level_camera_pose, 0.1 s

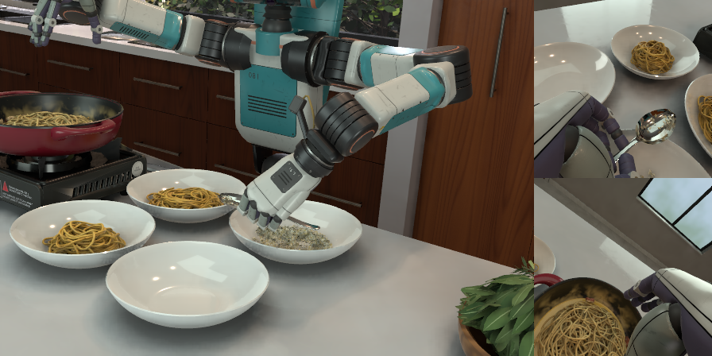R -364 184 1305, 0 100 0, -71 0 -71, 93, tips 15 -10 122, 21 103 119, 4 105 123, -13 105 119, -28 101 98. L 8 411 1033, -17 77 61, 75 -30 59, 0, tips 18 -32 104, 20 -49 107, 6 -30 90, -9 -33 100, -18 -32 71. Camera 490, 2 32 95, 100 -5 0
R409546576500600500429500429093t500500500i500500500m500500500r500500500l500500500 L502603508483577561575470559000t500500500i500500500m500500500r500500500l500500500

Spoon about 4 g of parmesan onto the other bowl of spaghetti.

L489603507479578559572472563000t499499499i501504498m499496507r501504495
